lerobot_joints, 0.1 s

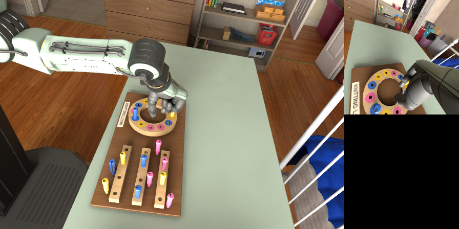R joints 4 6 94 26 -85 -46, 531 68 62, -17 -1 -98, 69 71 -13, 11, tips 20 35 148, 21 77 150, 8 52 89, -14 48 80. Torso joints 746. Camera 573 -467 582, 0 71 -70, 98 13 13
{"j1.pos": 4.0, "j2.pos": 5.9, "j3.pos": 94.2, "j4.pos": 25.9, "j5.pos": -84.7, "j6.pos": -46.2, "grip.pos": 9, "thumb_x.pos": 19.8, "thumb_y.pos": 35.1, "thumb_z.pos": 148.4, "index_x.pos": 21.1, "index_y.pos": 77.4, "index_z.pos": 150.4, "middle_x.pos": 8.2, "middle_y.pos": 52.1, "middle_z.pos": 89.4, "ring_x.pos": -13.6, "ring_y.pos": 48.4, "ring_z.pos": 79.6, "t1.pos": 745.9}

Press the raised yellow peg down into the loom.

{"j1.pos": 3.9, "j2.pos": 6.2, "j3.pos": 92.1, "j4.pos": 25.7, "j5.pos": -84.3, "j6.pos": -46.9, "grip.pos": 10, "thumb_x.pos": 19.8, "thumb_y.pos": 35.3, "thumb_z.pos": 148.4, "index_x.pos": 21.0, "index_y.pos": 77.6, "index_z.pos": 149.8, "middle_x.pos": 8.1, "middle_y.pos": 52.5, "middle_z.pos": 89.6, "ring_x.pos": -13.6, "ring_y.pos": 48.4, "ring_z.pos": 79.7, "t1.pos": 745.5}
